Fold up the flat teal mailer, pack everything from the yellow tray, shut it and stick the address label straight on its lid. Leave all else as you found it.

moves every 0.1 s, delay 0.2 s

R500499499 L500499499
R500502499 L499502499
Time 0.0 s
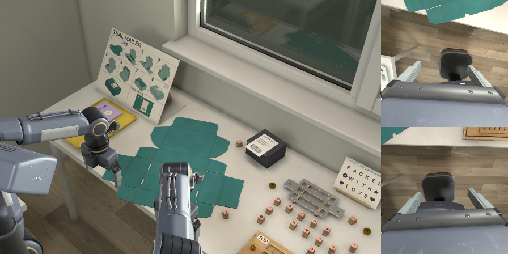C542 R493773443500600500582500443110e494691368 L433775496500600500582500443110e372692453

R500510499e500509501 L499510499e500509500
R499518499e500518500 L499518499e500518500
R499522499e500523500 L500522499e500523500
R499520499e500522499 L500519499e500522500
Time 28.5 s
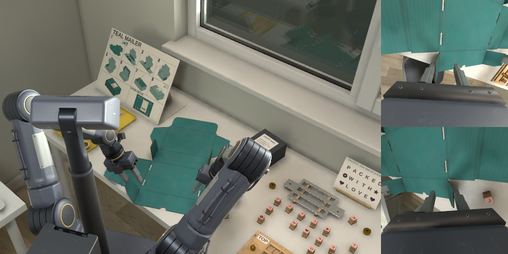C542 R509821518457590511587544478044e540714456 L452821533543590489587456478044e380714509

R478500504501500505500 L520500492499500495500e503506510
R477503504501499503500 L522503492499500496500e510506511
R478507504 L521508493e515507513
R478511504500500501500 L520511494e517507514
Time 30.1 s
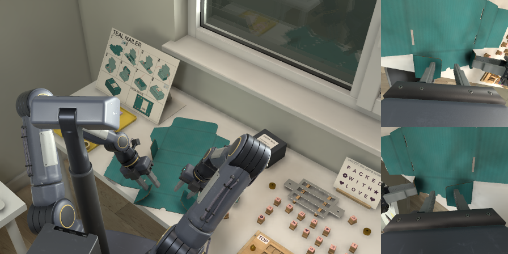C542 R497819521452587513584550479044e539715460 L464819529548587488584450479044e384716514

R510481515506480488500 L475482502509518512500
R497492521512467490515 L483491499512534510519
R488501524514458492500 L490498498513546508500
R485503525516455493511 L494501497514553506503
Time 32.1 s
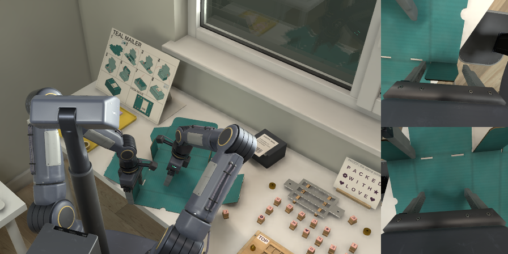C542 R482833550470595507525500597095e535733491 L451833529507600499475500403088e393718518

R500511499 L501501503
R500509499 L501499503
R500509499 L501493504
L502487506
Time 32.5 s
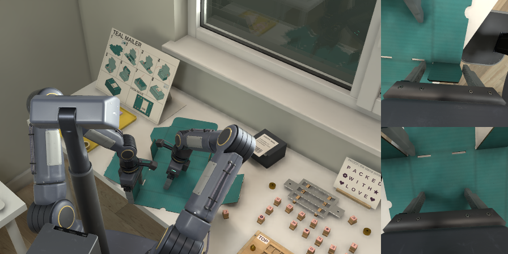C542 R482836550470595508525500597095e535735492 L451833530507600499475500403088e393719519

L502482508
L502480510
L503479513
L505480516500500500494
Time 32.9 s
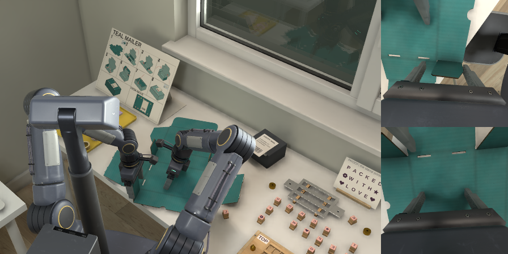C542 R482836550470595508525500597095e535735493 L452826534507600498475500403088e391718517

L505482518499500500500
R500509498500499500503 L505485520498500500485
R499509497 L506488522500500500500
R499509497500499500503 L506493524503500499500
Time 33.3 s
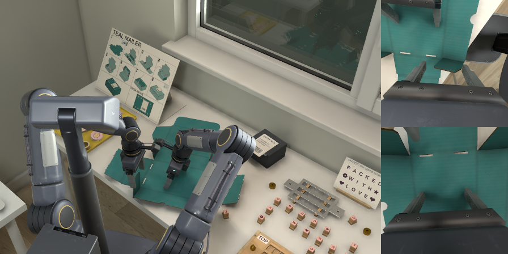C542 R482836550470595508525500597094e535735493 L454819539506600495475497403074e389718518

L506496523507500498500
L505498523509499498500
L505503523
L505507522503500499497
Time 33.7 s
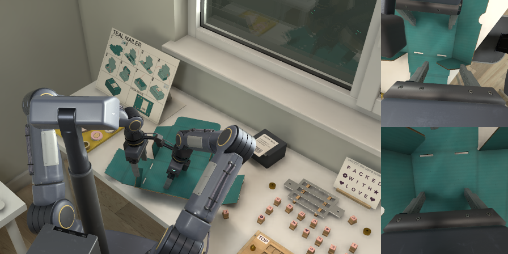C542 R482836550470595508525500597094e535735493 L456816550508600502475504403074e390719519

L504510519501500500500
L503511516
L501509509501500500500
hold
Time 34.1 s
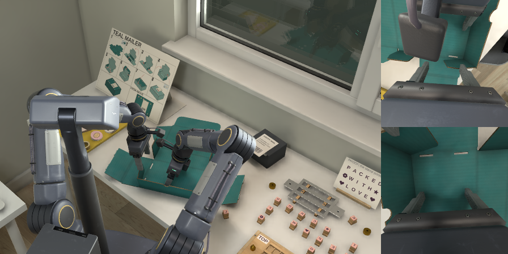C542 R482836551470595508525500597096e535735493 L458818557508600502476504403071e393722523

hold
hold
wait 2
R502495496500500499484
R504480495499501498460
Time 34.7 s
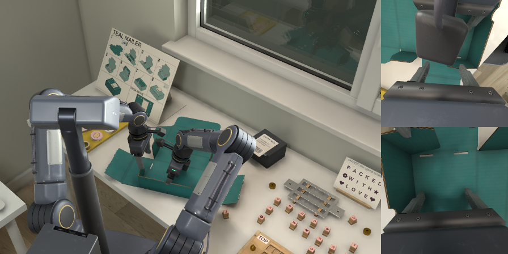C542 R482836551470595508525500597096e535735493 L458818558508600502476504403071e393723523

R506462494500502497460
R507453490500502497460
R506454479500501497460
R502462467500500498460 L499504498
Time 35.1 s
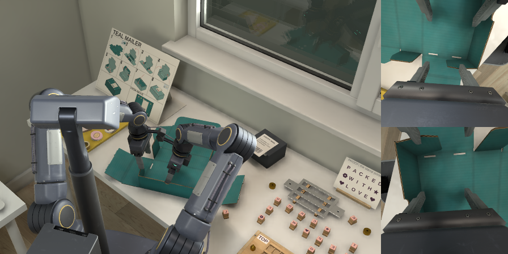C542 R484823548473596508528500596080e534727485 L458818558508600502476504403071e393723523

R498481459502500497462
R495500459503500497468
R495517472502500498500
R497527487501500499493
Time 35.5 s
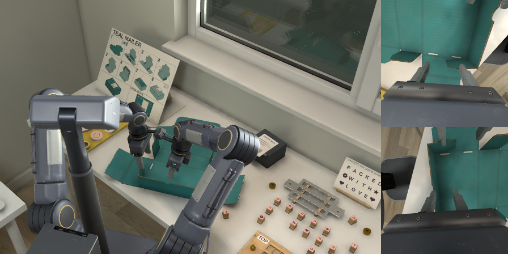C542 R484814533477597511528496596026e533715470 L458818557508600502476504403071e393723523

R499530497
R500524500500500500489
R500514500
R500505500
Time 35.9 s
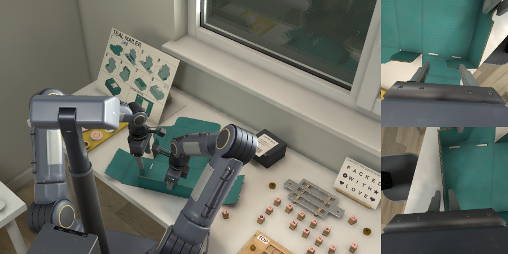C542 R484825530478597511528495596005e533718475 L458818558508600502475504403071e393723523

R500501500
hold
R500499500500500500495
hold
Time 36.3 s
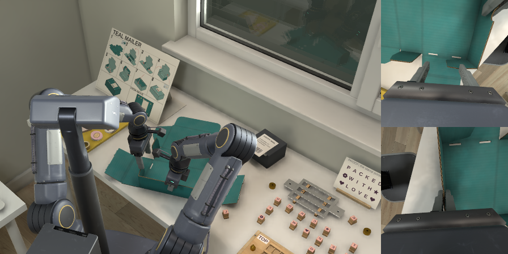C542 R484826530478597511528495596005e533718476 L458818558508600503475504403071e393723523

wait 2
R500500500
R500501500
R500503499 L500497500499501500513
R500506499 L501487503498502501500
R500508499 L504482513497503501517
L508485525
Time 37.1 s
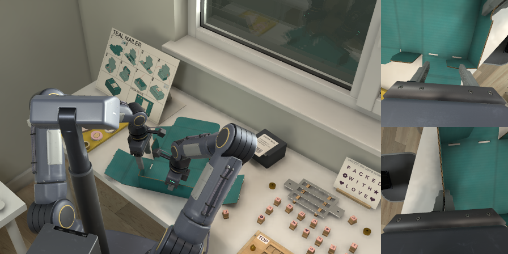C542 R484826530478597512528495596003e533718476 L458816558507600501474503403073e393723523

L512493538499501500500
L515499548
L514505548
L511511539500500500500
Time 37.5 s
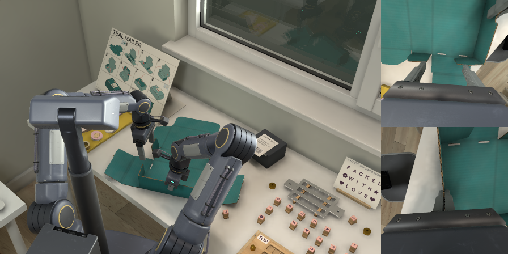C542 R484826530478597512528494596003e533718476 L462812570507600498472500404088e399730530

L507522525
L504536512
L501540504
L500531501
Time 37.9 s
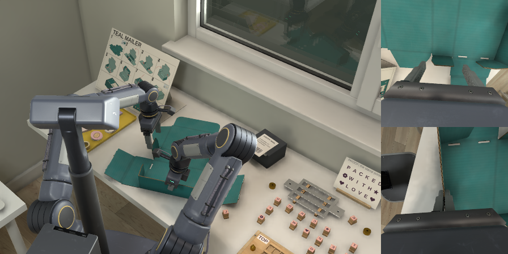C542 R484826530478597512528495596003e533718476 L467822585507600498472500404088e407741536

L499518501e500511505
L500507499e499506503
L500501499
hold
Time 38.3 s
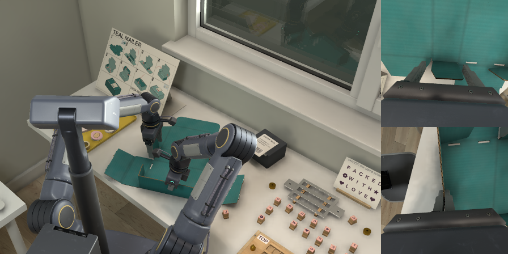C542 R484826530478597512528495596003e533719476 L466831586507600498472500404088e407746539

hold
L498501496
L496503492500500500503
L496500491
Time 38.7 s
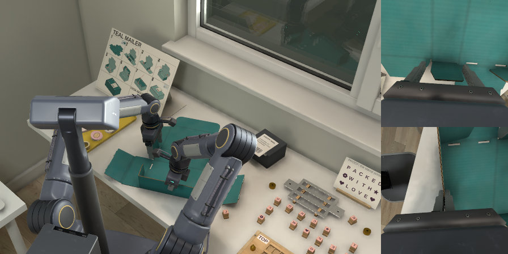C542 R484826530478597512528495596003e533719476 L466832584507600498472500404088e406745539

L497495491500499500504
L498489491
L497486490500500500500
L497484488
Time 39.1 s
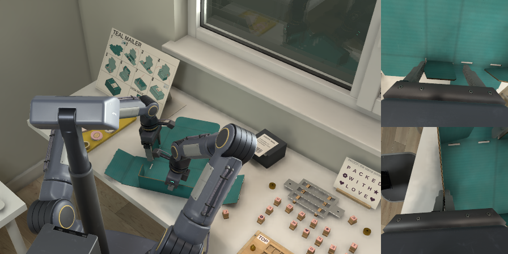C542 R484826530478597512528495596003e533719476 L465830581507600499473501404092e404742537

L496484486
L496485483
R500508500 L495488480498500501491
L495489479
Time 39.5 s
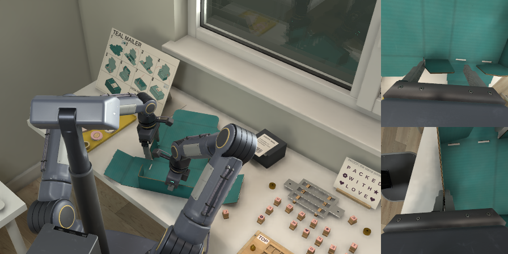C542 R484826530478597511527495596003e533719476 L464823577507600500473502404093e401736534

L494491480496501501483
L494493481495501502500
L494496481494500502481
L494500479494500502500
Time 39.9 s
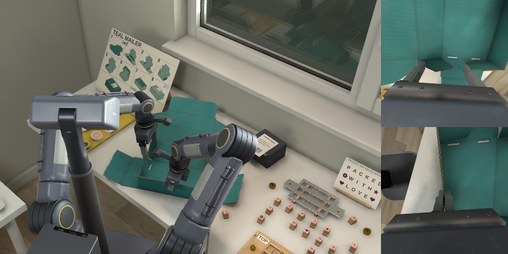C542 R484826530478597511526495596003e533719476 L462818571507600499472500404077e398731530

L494502479494500502500
L494504479
L494505481
L494507482499500500500
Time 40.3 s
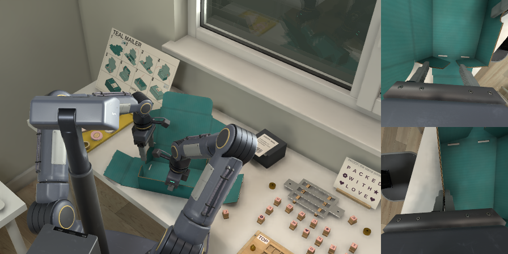C542 R484826530478597511526495596003e533719476 L460816564505600494473496404072e396728528

L495508485500500500500
L496509489503500501500
L498510493504500503500
L499508495503500502500
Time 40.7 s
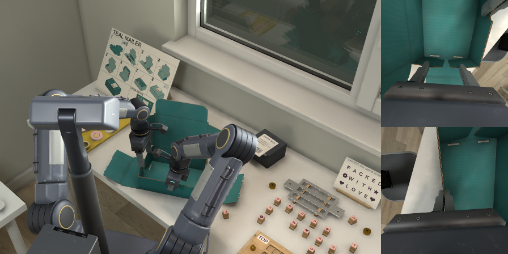C542 R484826530478597511527495596003e533719476 L459818558505600497473499404072e395725525

hold
L499506498
hold
R500507501
R500501501
R500495501501501500515
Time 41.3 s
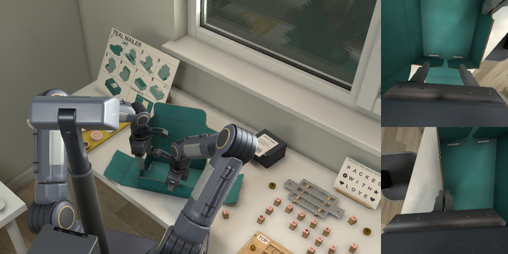C542 R484826530478597511527495596003e533719476 L459819557504600500473502404072e395724524

R500493501
hold
hold
hold
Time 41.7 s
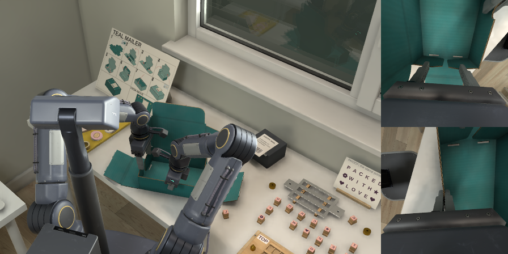C542 R484825530479597511526495596015e533718475 L459819557504600500473501404072e395724524

hold
R500498499
R500488499
R501477498499501500500
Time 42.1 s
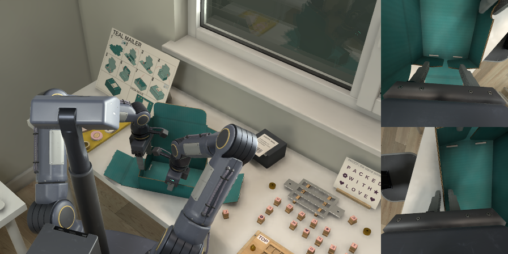C542 R484824530478597512527495596018e533718474 L459819557504600500473501404072e395724524

R507474498498507501500
R518477498496515503497 L498506498499500501494
R534485498492527505500 L498507498
R548492497488537507500
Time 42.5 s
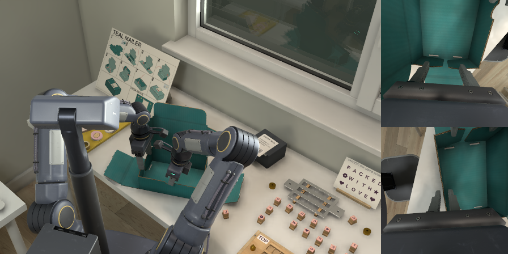C542 R489814530477597511542500591017e534714467 L459819557504600500473501404072e396724524

R554496497487542508495 L499508498
R555497498486543509493 L499506499
R556497498486544509500
R556497498486544508495
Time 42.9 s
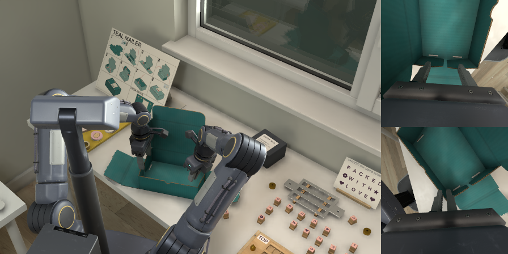C542 R509812529472596508582520554005e538714459 L459819557503600500473501404066e396724524

R556498498487542508500
R557502499488540508500e515510499
R554512499491530507500
R549522500495518506500
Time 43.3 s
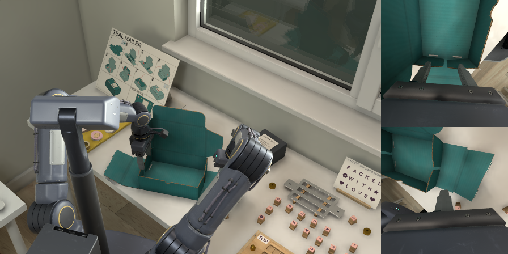C542 R537812529464593510592537486000e542716457 L459819557503600500473501404066e396724524

R543529501498508505500
R538530501500503504500
R529525501
R519517500501500501500
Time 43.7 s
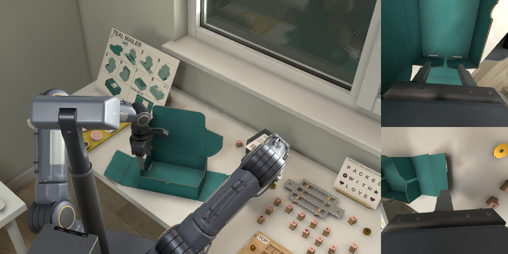C542 R553823529459590511587543475000e552726462 L459819557503600500473501404066e396724524

R508508500
hold
hold
hold
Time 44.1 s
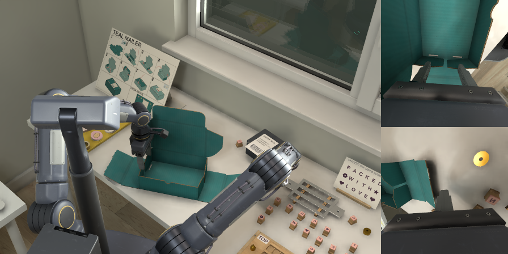C542 R558828529458590512586544475000e555731464 L459819557503600500473501404066e396724524

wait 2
R496505502500499500500
R491512504
R487517506500498500500
R485517507500498500500
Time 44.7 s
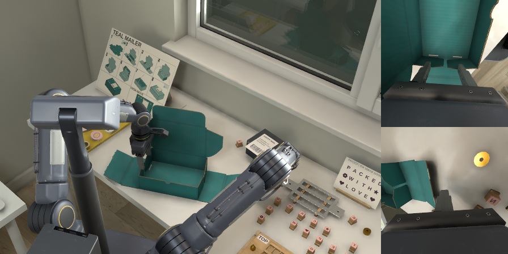C542 R557829530458590512587544476000e556732465 L459819557503600500473501404066e396724524

R484509506
R484498504
R486489503
R488484502
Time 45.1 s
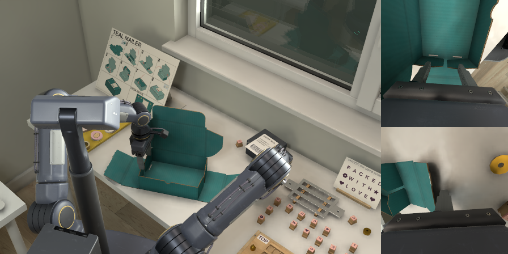C542 R551835532457590511587544477000e555733468 L459819557503600500473501404066e396724524

R487480503
R486478503
R485477504
R483477504
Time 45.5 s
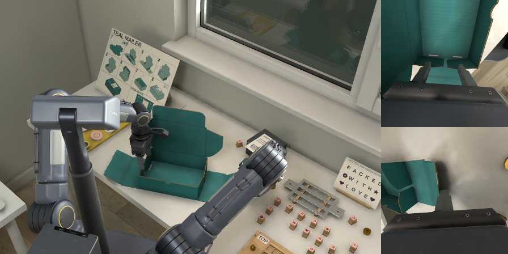C542 R545826534458590511587544477000e552728466 L459819557503600500473501404066e396724524

R480476505
R478476505499500500510
R475476505498500501509
R473479505496500501520
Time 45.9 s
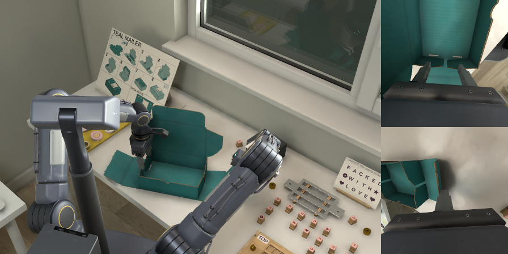C542 R537817536458590510587543477000e547723465 L459819557503600500473501404066e396724524

R469483505494500502500
R467486505493500502532
R465492503492500502500
R466498501492499502540
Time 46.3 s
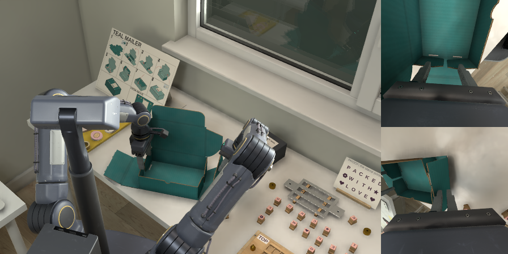C542 R525809538456590503586543473008e542720468 L459819557503600500473501404066e396724524

R467505499492499502537
R472510498492500501533
R477516495492500501500
R484519492493500501506
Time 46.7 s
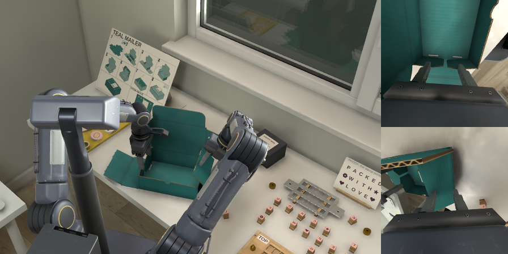C542 R513810538454589494585542469054e539721474 L459819557503600500473501404066e396724524

R489521490493499501500
R491521490493499500492
R492522490492499498500
R494521490492497495475
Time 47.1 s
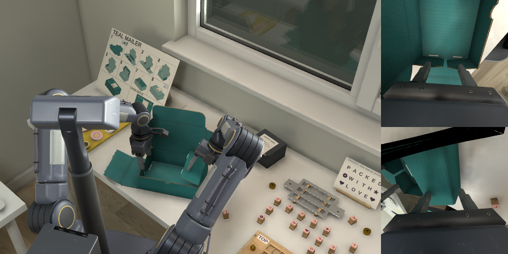C542 R507818535453587484585540465067e538725480 L459819557503600500473501404066e396724524

R500519490492495491500
R504516491492494487461
R505514493493494485500
R504512495494493485490
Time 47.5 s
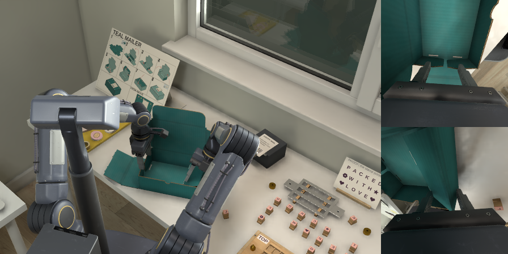C542 R507827531465589470591524466035e534728487 L459819557503600500473501404066e396724524

R505511497496493486490
R507509497497494487483
R507505498498497492500
R505503498
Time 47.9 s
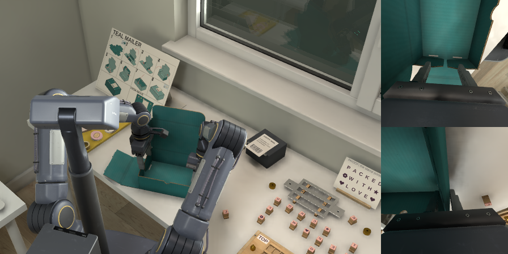C542 R508831530487591462597503474025e526728492 L459819557504600500473501404066e396724524

R502504499
R500506499
R500509499499500500500
R500512499497499501497
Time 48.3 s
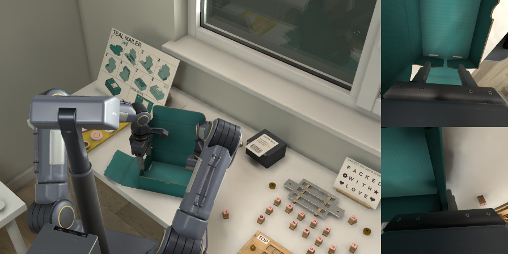C542 R510831530490591461597500475010e525728493 L459819557503600500473501404066e396724524

R499513499497499501506
R499513499497500501500
R499514499
R499515499
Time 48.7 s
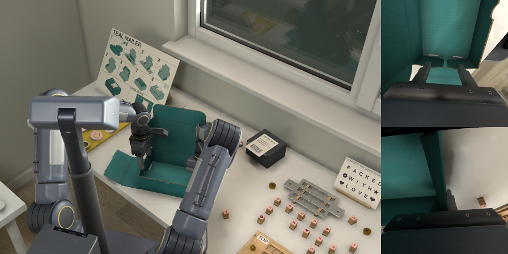C542 R510833530490591459597500475009e525730494 L459819557503600500473501404066e396724525

hold
hold
hold
R499507497495500502500 L496493498499499499496
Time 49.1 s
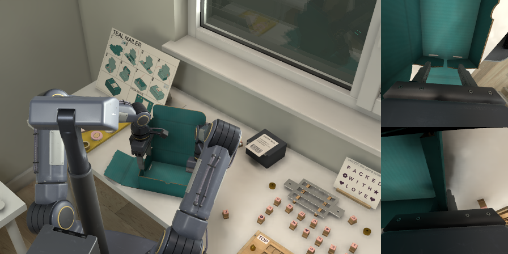C542 R510834530491592461597500475010e525730494 L459819557503600500473501404066e396724525

R499504497497500501500 L491481499497495497482
L481478501494480495500
L472483503491464495466
L466492504488453495500e473494489
